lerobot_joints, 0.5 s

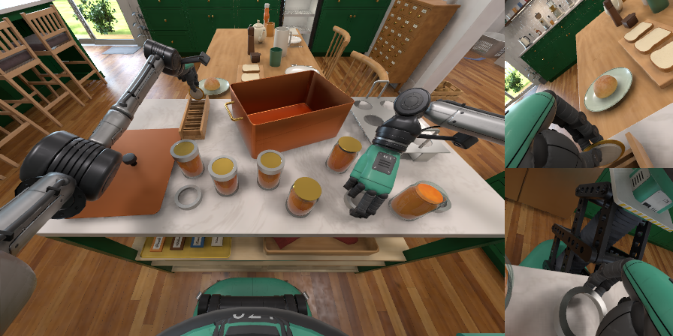R joints 91 72 -91 111 119 -97 -111, 345 -267 37, 0 0 -100, -87 49 0, 63, tips 15 8 124, 24 86 125, 6 85 125, -10 40 62, -21 40 56. L joints 74 17 -36 50 24 -54 21, 796 225 91, 26 1 -96, -96 -6 -26, 0, tips 15 -39 124, 24 -53 126, 6 -53 125, -10 -40 61, -21 -40 55. Torso joints 214. Base. Head 0 43. Camera 151 0 415, 61 0 -79, 0 -100 0
{"right_j1.pos": 91.4, "right_j2.pos": 71.9, "right_j3.pos": -90.7, "right_j4.pos": 111.1, "right_j5.pos": 119.4, "right_j6.pos": -97.2, "right_j7.pos": -111.0, "right_grip.pos": 66, "right_thumb_x.pos": 15.1, "right_thumb_y.pos": 7.5, "right_thumb_z.pos": 124.4, "right_index_x.pos": 23.8, "right_index_y.pos": 86.1, "right_index_z.pos": 125.4, "right_middle_x.pos": 6.4, "right_middle_y.pos": 85.3, "right_middle_z.pos": 125.2, "right_ring_x.pos": -9.6, "right_ring_y.pos": 40.0, "right_ring_z.pos": 61.5, "right_little_x.pos": -20.8, "right_little_y.pos": 40.1, "right_little_z.pos": 55.6, "left_j1.pos": 74.5, "left_j2.pos": 17.2, "left_j3.pos": -35.8, "left_j4.pos": 49.6, "left_j5.pos": 23.9, "left_j6.pos": -54.3, "left_j7.pos": 21.2, "left_grip.pos": 0, "left_thumb_x.pos": 14.9, "left_thumb_y.pos": -38.8, "left_thumb_z.pos": 123.9, "left_index_x.pos": 23.9, "left_index_y.pos": -52.5, "left_index_z.pos": 126.0, "left_middle_x.pos": 6.1, "left_middle_y.pos": -53.4, "left_middle_z.pos": 125.1, "left_ring_x.pos": -9.9, "left_ring_y.pos": -40.0, "left_ring_z.pos": 60.9, "left_little_x.pos": -20.8, "left_little_y.pos": -39.9, "left_little_z.pos": 55.0, "t1.pos": 214.2, "forward.pos": 0.0, "left.pos": 0.0, "turn_left.pos": 0.0, "pan.pos": 0.1, "tilt.pos": 43.1}

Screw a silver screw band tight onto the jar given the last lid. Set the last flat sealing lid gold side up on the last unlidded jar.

{"right_j1.pos": 102.4, "right_j2.pos": 71.9, "right_j3.pos": -86.0, "right_j4.pos": 111.1, "right_j5.pos": 129.7, "right_j6.pos": -107.8, "right_j7.pos": -103.4, "right_grip.pos": 50, "right_thumb_x.pos": 16.2, "right_thumb_y.pos": 22.7, "right_thumb_z.pos": 123.3, "right_index_x.pos": 22.9, "right_index_y.pos": 77.1, "right_index_z.pos": 125.3, "right_middle_x.pos": 6.4, "right_middle_y.pos": 77.5, "right_middle_z.pos": 124.3, "right_ring_x.pos": -9.5, "right_ring_y.pos": 40.8, "right_ring_z.pos": 56.8, "right_little_x.pos": -21.1, "right_little_y.pos": 40.9, "right_little_z.pos": 52.4, "left_j1.pos": 77.6, "left_j2.pos": 22.1, "left_j3.pos": -35.1, "left_j4.pos": 62.8, "left_j5.pos": 23.0, "left_j6.pos": -57.4, "left_j7.pos": 25.2, "left_grip.pos": 0, "left_thumb_x.pos": 16.9, "left_thumb_y.pos": -52.8, "left_thumb_z.pos": 118.9, "left_index_x.pos": 21.8, "left_index_y.pos": -44.6, "left_index_z.pos": 123.0, "left_middle_x.pos": 5.6, "left_middle_y.pos": -47.0, "left_middle_z.pos": 122.1, "left_ring_x.pos": -9.9, "left_ring_y.pos": -41.0, "left_ring_z.pos": 57.9, "left_little_x.pos": -21.2, "left_little_y.pos": -40.7, "left_little_z.pos": 51.9, "t1.pos": 214.2, "forward.pos": 0.0, "left.pos": -0.1, "turn_left.pos": 0.0, "pan.pos": 0.1, "tilt.pos": 43.1}
